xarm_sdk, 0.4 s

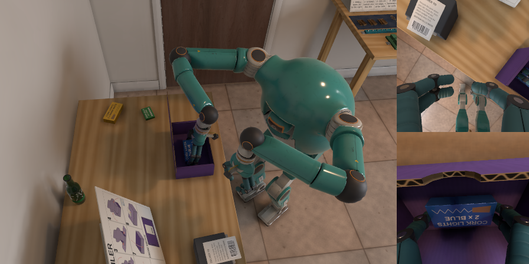R 495 -154 24, 26 -14 -96, 49 87 0, 105, tips 0 -64 145, 12 59 147, -12 59 146. L 517 138 182, 13 1 -99, 4 -100 -1, 28, tips 0 23 129, 12 -22 130, -12 -22 131. Base. Camera 972 482 1172, -39 -48 -79, -80 60 3
right.set_servo_cartesian([494.8, -153.8, 24.0, 179.8, 17.1, 150.8])
right.set_gripper_position(711)
right.move_thumb(0.0, -63.6, 145.4)
right.move_index(11.5, 59.1, 146.5)
right.move_middle(-11.5, 58.9, 146.5)
left.set_servo_cartesian([517.3, 137.6, 182.1, -179.5, -7.7, 2.4])
left.set_gripper_position(188)
left.move_thumb(0.0, 22.8, 129.3)
left.move_index(11.5, -21.9, 130.5)
left.move_middle(-11.5, -22.2, 130.7)
base.move(0.0, 0.0, 0.0)

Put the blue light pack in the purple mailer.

right.set_servo_cartesian([494.8, -153.9, 23.4, 179.8, 17.1, 150.8])
right.set_gripper_position(820)
right.move_thumb(0.0, -72.0, 145.2)
right.move_index(11.5, 70.2, 146.4)
right.move_middle(-11.5, 70.1, 146.4)
left.set_servo_cartesian([517.4, 137.7, 181.8, -179.5, -7.7, 2.4])
left.set_gripper_position(189)
left.move_thumb(0.0, 22.9, 129.3)
left.move_index(11.5, -22.2, 130.6)
left.move_middle(-11.5, -22.0, 130.6)
